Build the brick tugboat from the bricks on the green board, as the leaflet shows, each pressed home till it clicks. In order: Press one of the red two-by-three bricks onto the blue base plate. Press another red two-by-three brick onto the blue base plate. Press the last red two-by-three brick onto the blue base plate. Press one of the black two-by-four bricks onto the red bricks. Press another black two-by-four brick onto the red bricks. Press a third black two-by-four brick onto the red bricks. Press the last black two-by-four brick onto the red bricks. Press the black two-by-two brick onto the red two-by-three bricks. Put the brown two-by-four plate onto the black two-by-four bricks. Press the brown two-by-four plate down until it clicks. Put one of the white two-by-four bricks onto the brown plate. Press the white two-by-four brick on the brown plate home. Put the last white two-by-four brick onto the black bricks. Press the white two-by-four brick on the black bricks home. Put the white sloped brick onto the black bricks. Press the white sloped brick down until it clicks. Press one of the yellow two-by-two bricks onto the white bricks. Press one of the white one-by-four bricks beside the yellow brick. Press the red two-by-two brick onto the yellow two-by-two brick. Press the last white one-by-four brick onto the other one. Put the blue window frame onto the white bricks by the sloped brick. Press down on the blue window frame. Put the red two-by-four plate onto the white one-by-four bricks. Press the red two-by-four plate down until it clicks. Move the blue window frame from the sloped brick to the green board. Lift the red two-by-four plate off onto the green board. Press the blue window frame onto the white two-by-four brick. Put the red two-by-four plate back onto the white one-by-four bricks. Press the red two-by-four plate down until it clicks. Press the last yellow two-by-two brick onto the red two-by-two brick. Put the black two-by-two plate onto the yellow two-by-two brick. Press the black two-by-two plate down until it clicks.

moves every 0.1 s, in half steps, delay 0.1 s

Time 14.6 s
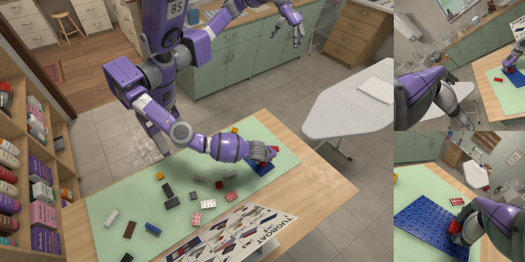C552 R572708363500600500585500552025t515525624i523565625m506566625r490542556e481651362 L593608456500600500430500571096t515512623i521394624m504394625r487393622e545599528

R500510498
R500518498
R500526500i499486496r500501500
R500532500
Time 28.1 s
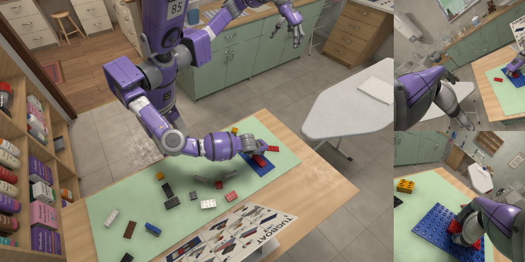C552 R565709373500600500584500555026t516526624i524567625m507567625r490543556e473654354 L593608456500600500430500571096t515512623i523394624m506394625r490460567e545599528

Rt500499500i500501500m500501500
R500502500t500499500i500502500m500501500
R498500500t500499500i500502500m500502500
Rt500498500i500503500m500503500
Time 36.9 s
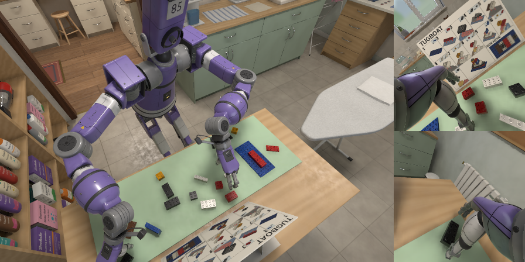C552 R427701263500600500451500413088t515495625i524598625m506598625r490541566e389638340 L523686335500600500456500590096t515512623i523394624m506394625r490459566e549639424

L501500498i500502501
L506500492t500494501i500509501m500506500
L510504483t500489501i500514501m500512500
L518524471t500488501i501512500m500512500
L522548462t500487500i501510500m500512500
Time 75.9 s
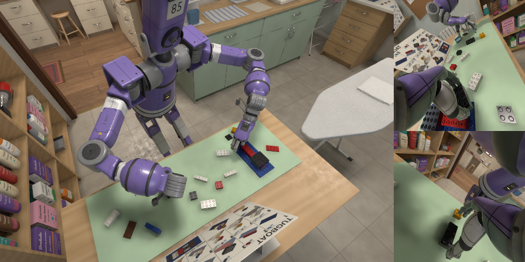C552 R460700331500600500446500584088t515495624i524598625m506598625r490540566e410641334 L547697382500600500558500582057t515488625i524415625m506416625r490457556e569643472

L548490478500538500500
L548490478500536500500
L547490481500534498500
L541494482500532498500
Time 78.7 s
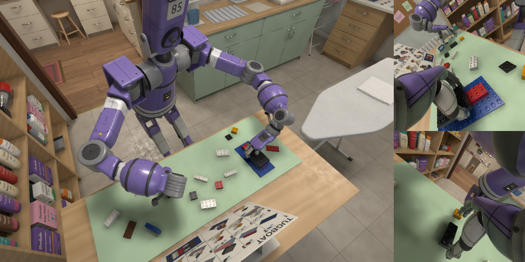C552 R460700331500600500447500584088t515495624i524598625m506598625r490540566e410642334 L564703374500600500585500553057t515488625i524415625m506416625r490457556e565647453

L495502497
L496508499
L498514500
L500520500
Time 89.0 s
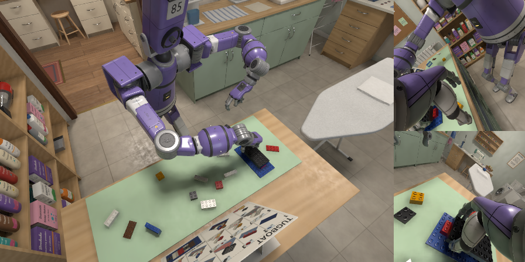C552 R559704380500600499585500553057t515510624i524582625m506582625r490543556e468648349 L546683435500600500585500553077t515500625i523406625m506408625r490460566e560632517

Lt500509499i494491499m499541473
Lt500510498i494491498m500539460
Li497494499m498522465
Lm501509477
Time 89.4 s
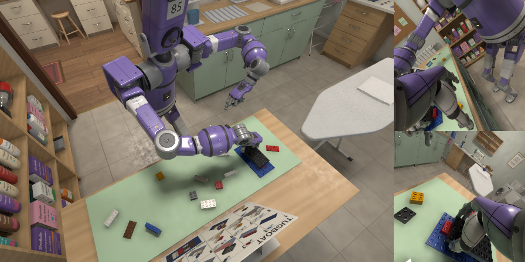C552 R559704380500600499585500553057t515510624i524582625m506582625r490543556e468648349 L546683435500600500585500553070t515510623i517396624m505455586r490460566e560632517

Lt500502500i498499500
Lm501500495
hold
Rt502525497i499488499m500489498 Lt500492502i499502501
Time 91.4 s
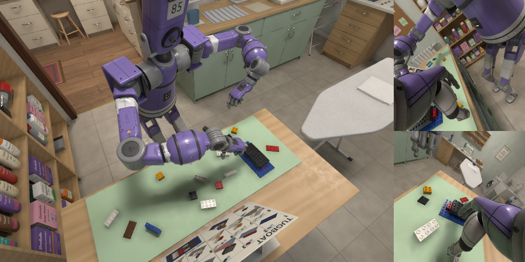C552 R530692362501600500593500537078t515500624i523593625m506594625r490540566e437640333 L545682434500600500584500554037t515489624i515417625m506456574r490460566e560632516

R410492441500514502500e399488489 L469496439500480500500
R410490441500516500500 L458508418500474500500
R409490439500516500500 L450518403500468500500
R412490441500516502500 L449518399500466500500e530516417
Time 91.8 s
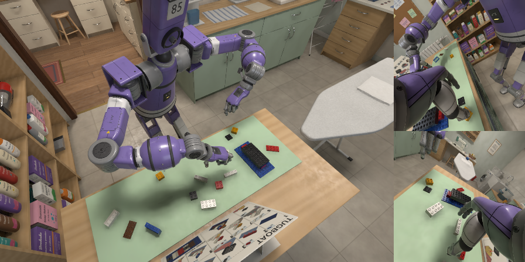C552 R512690349501600499596499526078t515500624i523593625m506594625r490540566e415638332 L538683418500600501574500568037t515489624i515417625m506456574r490460566e565636505

R412490441500514502500 L449518399498466500500
R410490441502514501500 L450518401498466499500
R410490441500516502500 L450520401498466499500
R412490441500516500500 L449520399498466500500
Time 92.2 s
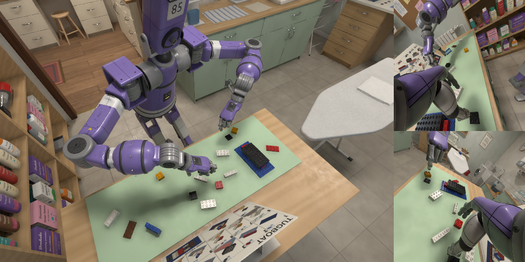C552 R493688337500600500599500516078t515500624i523593625m506594625r490540566e396635337 L528687398500600501556499583037t515489624i515417625m506456574r490460566e570639485

R410490441500516500500 L449520397498466500500
R408490440500516500500 L447520398498466499500e489518383
R408490440500516502500 L447520399498466499500
R409490439500516502500 L449518397498466499500
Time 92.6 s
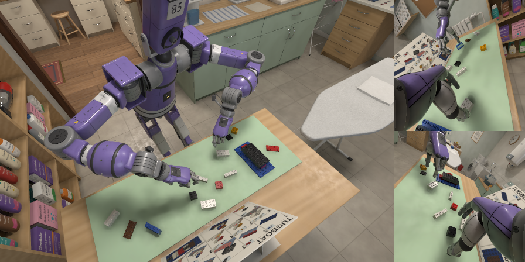C552 R475686325501600500600499504078t515500624i523593625m506594625r490540566e381632344 L517691378500600500535500594037t515489624i515417625m506456574r490460566e568643462

R410492441500516502500 L451522397500466500500
R412490441500514500500 L451520399500466498500
R408490440500516500500 L449520397498464499500e441520391
R408490440500516500500 L449520399498464499500e432516397
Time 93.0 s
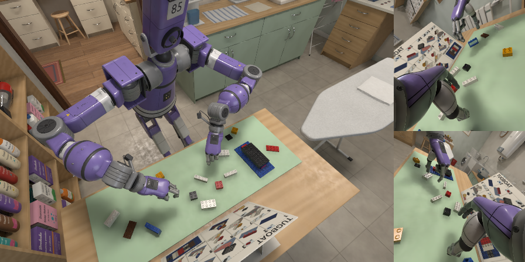C552 R456684313501600500600499493078t515500624i523593625m506594625r490540566e371628352 L507695357500600501512499599037t515489624i515417625m506456574r490460566e558648439

R410490443500516502500 L452520400498466499500e423516403
R410488441500516502500 L449520399500466498500e414514407
R415492444500514500500 L452522402500468498500e410510415
R422492447500514500500 L456518410498470499500e409506427
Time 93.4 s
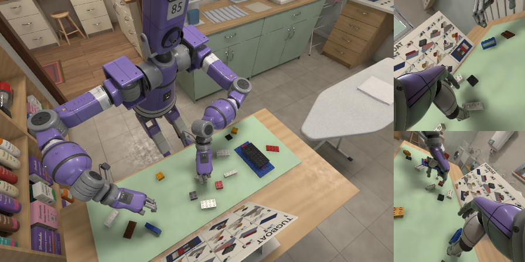C552 R438681301500600500598500483078t515500624i523593625m506594625r490540566e366627357 L497698336500600501489499599037t515489624i515417625m506456574r490460566e541651420

R439504461500510500500e492504508 L464516428498474499500e419502445
R463512476500506500500 L473510449498482499500
R483512490 L487508472500490500500
R495506497 L498504490500496500500
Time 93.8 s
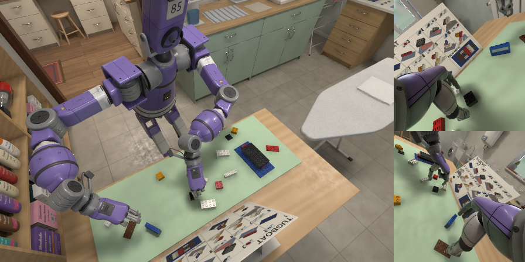C552 R429683295501600500597499478078t515500624i523593625m506594625r490540566e365627358 L490701325500600501476499597037t515489624i515417625m506456574r490460566e528651411

hold
hold
L500500500
hold
hold
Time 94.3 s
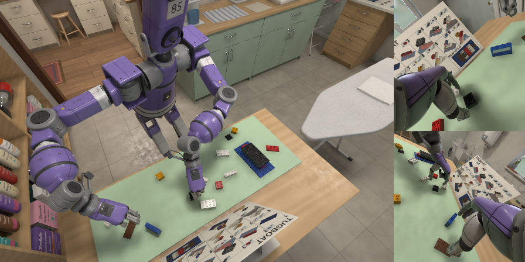C552 R429683295500600500597500478078t515500624i523593625m506594625r490540566e365627358 L491701325500600500475500597037t515489624i515417625m506456574r490460566e528651411

L500520498500498500500t500494500i500505500
L499540496
L499550496500498500500i500505500
L500542498t500496500i500505500
L500528500t500496500i500505500
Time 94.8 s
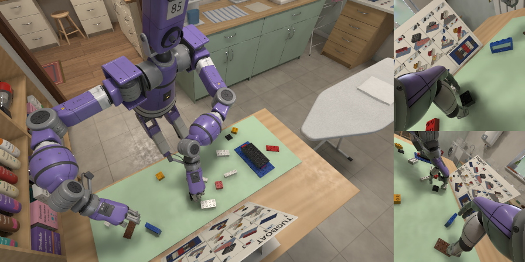C552 R429683295500600500597500478078t515500624i523593625m506594625r490540566e365627358 L491708324500600500474500597029t515484625i515423626m506456574r490460566e525655412

L500510500t500496500i500505500
Lt500496500i500505500
Lt500496500i500505500
Lt500496500i500506500
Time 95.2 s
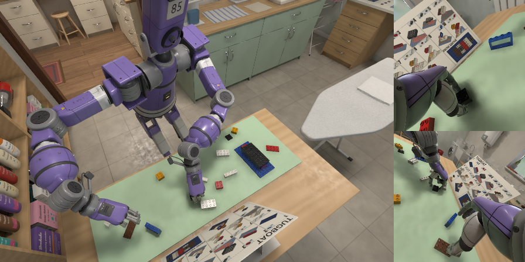C552 R429683295500600500597500478078t515500624i523593625m506594625r490540566e365627358 L491710324500600500474500597021t515479625i515429626m506456574r490460566e525656412

Lt500495500i500506500
Lt500495500i500506500
Lt500495499i500505499
Lt501488497i502512496m500500497r500499498
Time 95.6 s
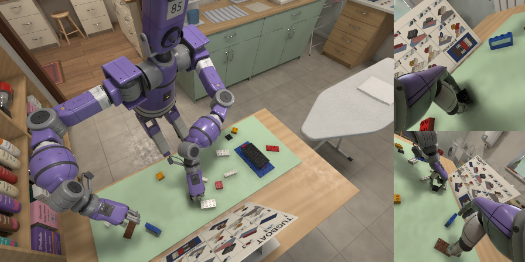C552 R429683295500600500597500478078t515500624i523593625m506594625r490540566e365627358 L491710324500600500474500597016t515476625i515433626m506456574r490460566e525656412

Lt501481494i503519493r500500497
Lt501480494i503519493m500500497r500500497
Lt502479494i503520494m500500497r500500497
Lm500500497r500500497
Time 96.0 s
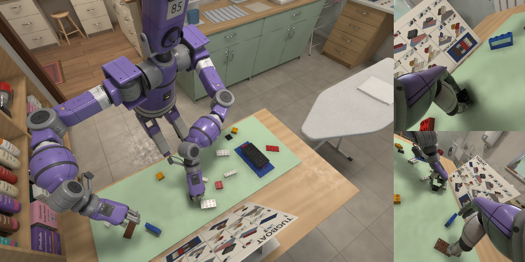C552 R429683295500600500597500478078t515500624i523593625m506594625r490540566e365627358 L491710324500600500474500597015t515475624i515434625m507456571r490460562e525656412

Lm500500497r500500497
L500496500m500500497r500499497
L500478502
L508458506500504500500m500500497r500499498
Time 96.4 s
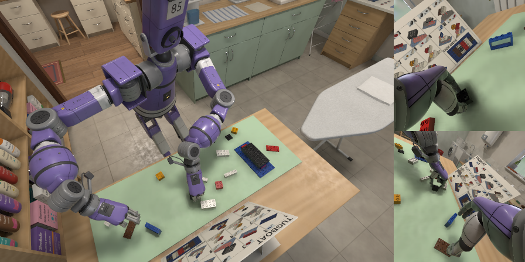C552 R429683295500600500597500478078t515500624i523593625m506594625r490540566e365627358 L491709324500600500474500597015t515475624i516434626m507456567r490459559e526655412

L529458528500516500500e557478522
R500500500 L551472550500528500500m500500497r500499498e585482546
L567482564500536500500
L567486566500540500500
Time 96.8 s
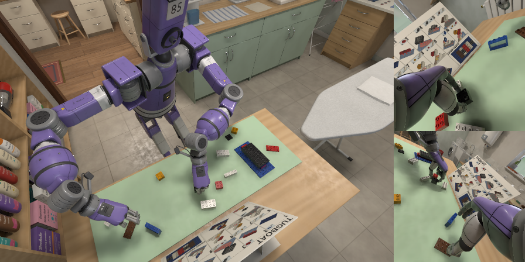C552 R429683295501600500597499478078t515500624i523593625m506594625r490540566e365627358 L499702333501600499490501600015t515475624i516434626m507456564r490458556e540652420

L567490566502540501500
L567490566502540501500
L567490566500540502500e566480577
L570490568500540500500
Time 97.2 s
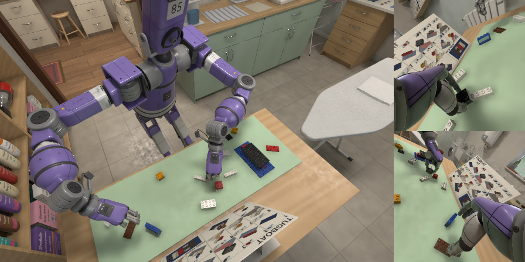C552 R429683295501600500597499478078t515500624i523593625m506594625r490540566e365627358 L513700346500600499518501598015t515475624i516434626m507456563r490458556e555650435

L569490566502538500500
L567490566502540501500
L568490568502540501500
L567490566500540502500
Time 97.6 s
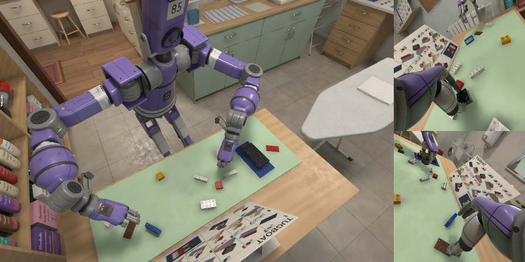C552 R429683295501600500597499478078t515500624i523593625m506594625r490540566e365627358 L527698360501600500544500590015t515475624i516434626m507456563r490458556e564647451

L569490566500540500500
L572492567502540500500
L570492568502540501500
L570490568502540501500e510492543
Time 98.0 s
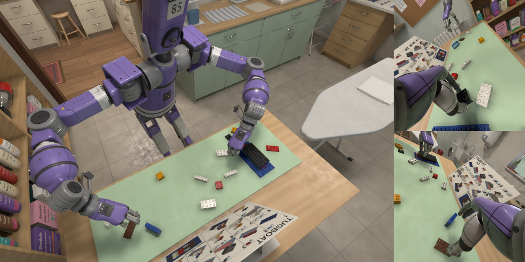C552 R429683295501600500597499478078t515500624i523593625m506594625r490540566e365627358 L541696373501600499567500574015t515475624i516434626m507456563r490458556e567646463

L567490564502540501500e508490535
L559494558500536500500e506492527
L546510545502526500500
L527520527502516500500
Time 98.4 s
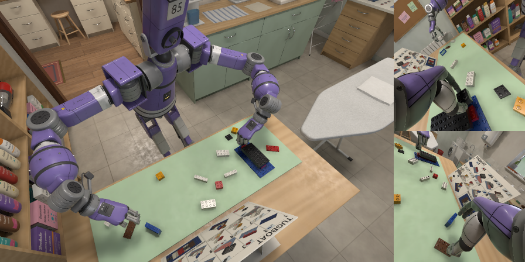C552 R429683295500600500597500478078t515500624i523593625m506594625r490540566e365627358 L553695385500600499583500556015t515475624i516434626m507456563r490458556e569645469

L511518512
hold
hold
hold
hold
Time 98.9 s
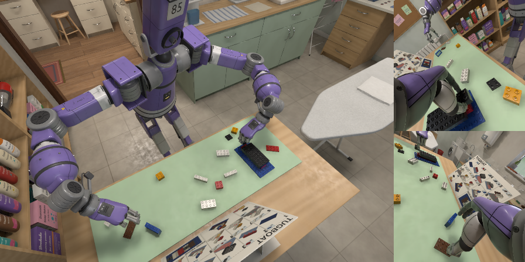C552 R429683295500600500597500478078t515500624i523593625m506594625r490540566e365627358 L554697387500600500584500554015t515475624i516434626m507456563r490458556e568646469

hold
hold
Lt503479494m500499499r500499499
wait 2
L501506498
L501514496
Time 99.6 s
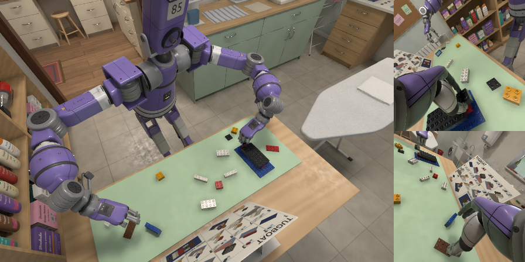C552 R429683295500600500597500478078t515500624i523593625m506594625r490540566e365627358 L554697386500600500584500554015t516475624i516434626m507455562r490457555e568646469

L501522496
L500526498
L501524498
L503516495
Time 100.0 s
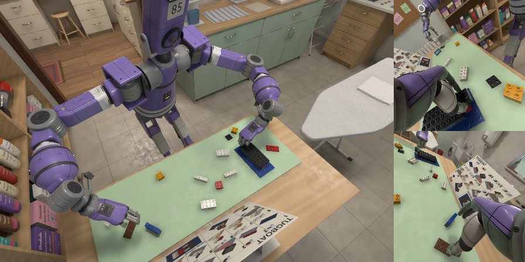C552 R429683295500600500597500478078t515500624i523593625m506594625r490540566e365627358 L554702386500600500584500554015t516475624i516434626m507455562r490457555e568648468

hold
L500504500
L505502503
L507502504
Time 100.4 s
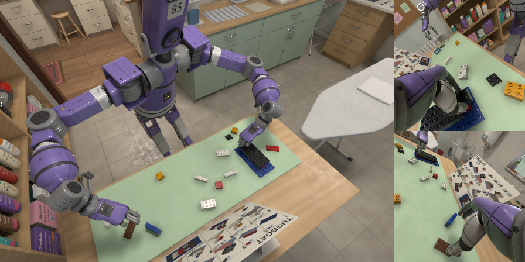C552 R429683295501600500597500478078t515500624i523593625m506594625r490540566e365627358 L555703385500600500584500554015t516475624i516434626m507455562r490457555e568649468

L507502504
hold
L500502500
L495502497
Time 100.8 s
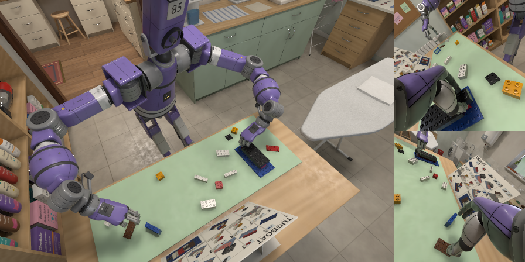C552 R429683295500600500597500478078t515500624i523593625m506594625r490540566e365627358 L555703386500600500584500554015t516475624i516434626m507455562r490457555e568649468

L495506497
L498512499
L500516500
L500516500
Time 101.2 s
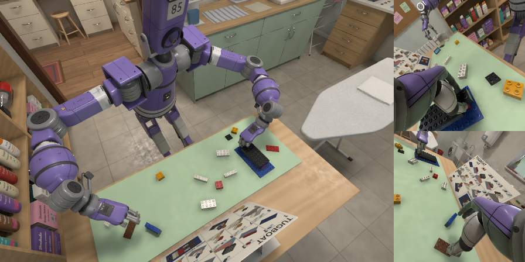C552 R429683295501600500597500478078t515500624i523593625m506594625r490540566e365627358 L555704386500600500584500554015t516475624i516434626m507455562r490457555e567649468

L500514500
hold
L500508500
L500504500
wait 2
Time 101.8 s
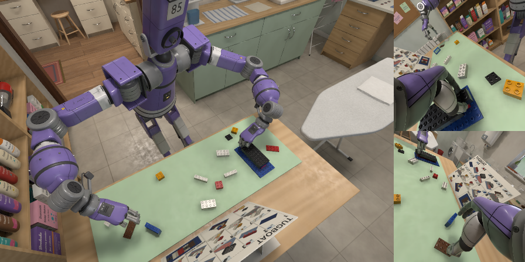C552 R429683295500600500597500478078t515500624i523593625m506594625r490540566e365627358 L555704386500600500584500554015t516475624i516435625m507455562r490457555e567650468

hold
Rt500499500i500501500m500499500
Rt500497500i498504500m499488499
Rt500492500i495508500m498462482
Rt500490499i494508499m499455463
Rt500491499i494507498m501469457
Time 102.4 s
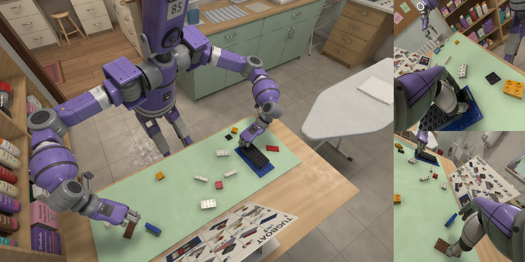C552 R429683295501600500597500478073t515495624i520600625m504565615r490540566e365627358 L555704386500600500584500554015t516475624i516435625m507455562r490457555e567650468

Rm501487472
hold
Rm501499494
Ri500501500
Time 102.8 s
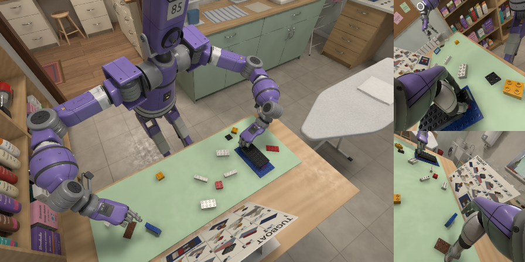C552 R429683295501600500597500478071t515488623i515605623m506543579r490540566e365627358 L555704386500600500584500554015t516475624i516435625m507455562r490457555e567650468

hold
Rm500500499
hold
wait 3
R497518497t500504501i500489502 L500504500t501488497i501512496
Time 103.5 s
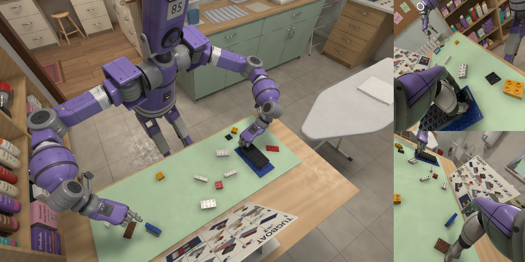C552 R429683295501600500597500478072t515488623i515606623m506544575r490540566e365627358 L555704386500600500584500554015t516475624i516434625m507455562r490457555e567650468

R494538493t500510501i500484501 L500502500t500498500i500502500
R491558490t500511501i500484496 Lt500501500i500499500
R489572488t500511500i500487489 L500500500t500501500i500499500
R487578489t500510495i501488484 Lt500502500i500498500
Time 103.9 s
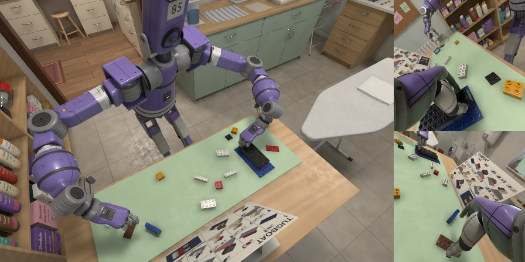C552 R427696293500600500597500478047t515502624i515583617m506544575r490540566e366628357 L555704386500600500584500554019t516477624i515432626m507455562r490457555e567650468

R487572489t500512488i501490488 L500494500t500502500i500498500
R489558490t500512483i500497493 L500478500t500507500i500491500m500501503r500501503
R492542494t501510487i500498498 L499460506i500491500m500502507r500503506
R495524497t499504498i500496499m500500499 L501450529500508500500t500504500m500501508r500503507e508472523
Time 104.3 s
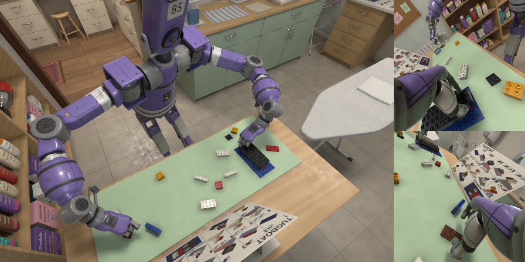C552 R425706292500600500597500478030t516515608i516577607m506544575r490540566e369630354 L555700386500600500584500554027t516483624i515425626m507456566r490458558e568648468

Rt500500499i500499500 L501452555500518502500m500501507r500501506e509470539
Rt500501498 L502458578500528502500m500500505r500500505
Rt501507496i501497499m500500498r500500498 L502472594500532502500
Rt500500499i500501500m500500501r500500501 L503474598500534500500
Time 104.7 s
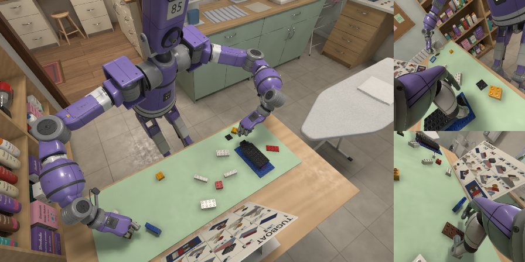C552 R425707291500600500597500478025t516519607i516574607m506544573r490540565e369630353 L555692400500600499592500539029t516484624i515423626m507457573r490460565e569643479

Rt500499500m500500501r500500501 L501476598502534500500
Rt500498500 L500474597502534501500
L501476598502534501500
L501476600502534501500
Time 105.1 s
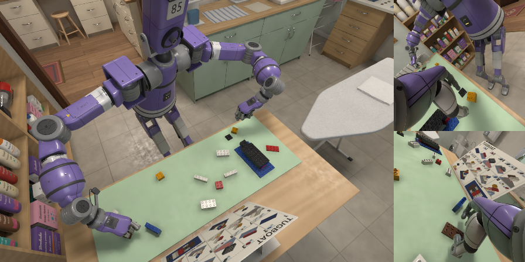C552 R425707291501600500597500478026t516518606i516576607m506544574r490540566e369630353 L555686420500600499599500516029t516484624i515423626m507457574r490460566e568640492

L502476596502534501500
L501476592502532501500
L501480584502530500500
L501494564500522500500
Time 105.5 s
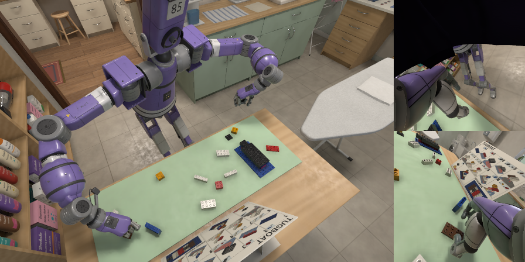C552 R425707291501600500597500478026t516518606i516576607m506544574r490540566e369630353 L556682439500600499600499494029t516484624i515423626m507457574r490460566e565637504

L501508541500514502500
L501510520502508501500
hold
hold
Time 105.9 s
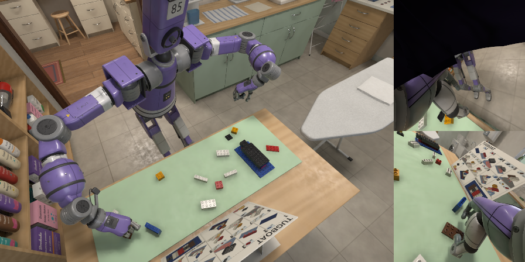C552 R425707291500600500597500478026t516518606i516576607m506544574r490540566e369630353 L556683445500600500599500487029t516484624i515423626m507457574r490460566e564636508

hold
hold
R498524499
R497548495500502502500
R497558497
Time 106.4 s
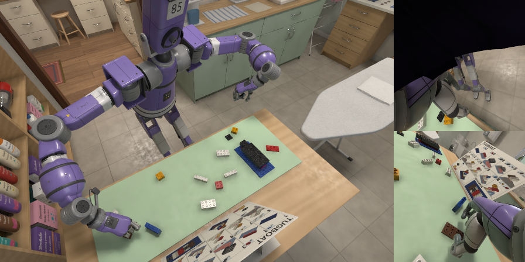C552 R425710291500600500597500477026t516518606i516576607m506544574r490540566e371631352 L556683445500600500599500487029t516484624i515423626m507457574r490460566e564636508

R500546498
R500526500
hold
Rt501500500i500500501
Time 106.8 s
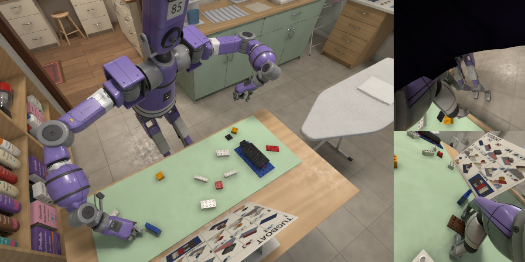C552 R425717291500600500597500477026t516518606i516575607m506544574r490540566e373633350 L556683445500600500599500487029t516484624i515423626m507457574r490460566e564636508

hold
Rt500502500i500498501
Rt500504500i500496501
R498504500t500504500i500496501
Rt500503500i500495500
Rt500502500i500495500
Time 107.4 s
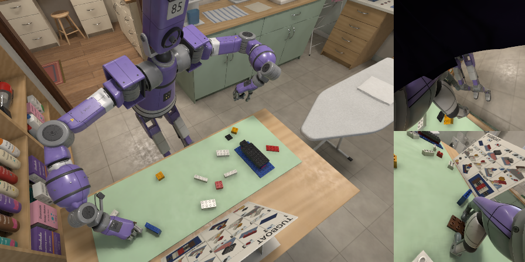C552 R425717291500600500597500477021t517522606i517572607m506544574r490540566e373633350 L556683445500600500599500487029t516484624i515423626m507457574r490460566e564636508

hold
Rt500503500i500496501
Rt501502501i500501501
Rt500502499i500498499m500500499r500500499
Rt501505498i501494498m500500497r500500497
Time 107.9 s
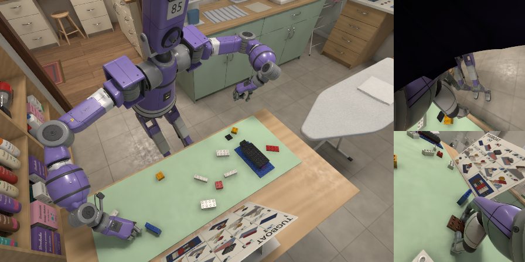C552 R424717291500600500597500477016t517524606i517568607m506544574r490540566e373633350 L556683445500600500599500487029t516484624i515423626m507457574r490460566e564636508

Rt501508497i502491496
Rm500500497r500500497
Rt501509497i502489497m500500497r500500497
Rm500500497r500500497
Rm500500497r500500497
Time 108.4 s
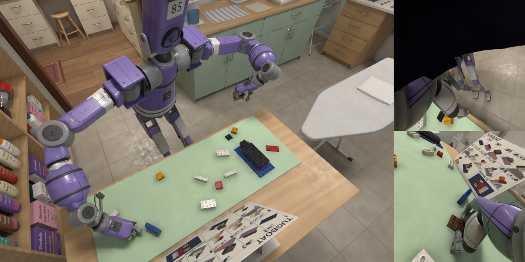C552 R424717291500600500597500477015t517525606i518567607m506544569r490540562e373633350 L556683445500600500599500487029t516484624i515423626m507457574r490460566e564636508

hold
Rm500500497r500501497
hold
Rm500500497r500501498
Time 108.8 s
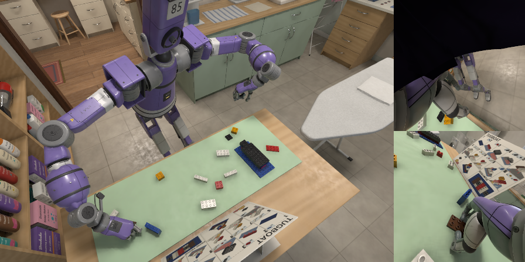C552 R424717291500600500597500477015t517525606i518567607m506544566r490541558e373633350 L556683445500600500599500487029t516484624i515423626m507457574r490460566e564636508

hold
Rm500501498r500501499
R500502502
R500496502
R500488502
